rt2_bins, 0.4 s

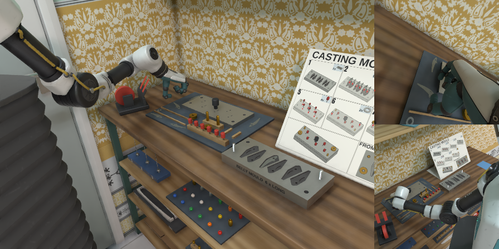R 600 -289 50, 5 5 -100, 78 -63 1, 22, tips 17 22 107, 16 73 108, 6 44 74, -10 40 66, -22 39 59. Base. Camera -389 -767 522, 80 36 -48, 35 -93 -10

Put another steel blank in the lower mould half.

0 129 128 123 128 127 127 214 128 128 128 129 125 128 128 128 128 128 129 129 128 128 128 128 128 128
